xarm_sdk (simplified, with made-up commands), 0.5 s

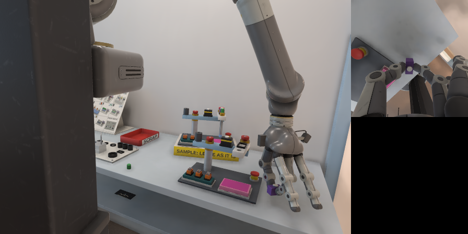R 295 -451 68, -6 -4 -100, -90 -43 7, 14, tips 0 -20 175, 30 112 167, 0 17 177, -30 112 167. Base. Camera -338 -290 385, 95 22 -21, 23 -97 4
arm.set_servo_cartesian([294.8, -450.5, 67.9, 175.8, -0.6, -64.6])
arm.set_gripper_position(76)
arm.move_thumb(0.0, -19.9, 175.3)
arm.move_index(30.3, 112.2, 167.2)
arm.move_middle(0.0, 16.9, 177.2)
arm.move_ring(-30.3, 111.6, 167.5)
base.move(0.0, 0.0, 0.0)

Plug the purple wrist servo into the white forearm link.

arm.set_servo_cartesian([296.3, -449.1, 112.8, 175.8, -0.2, -63.8])
arm.set_gripper_position(3)
arm.move_thumb(0.0, -0.4, 167.0)
arm.move_index(30.3, 101.4, 173.8)
arm.move_middle(0.0, -12.5, 163.1)
arm.move_ring(-30.3, 99.0, 174.9)
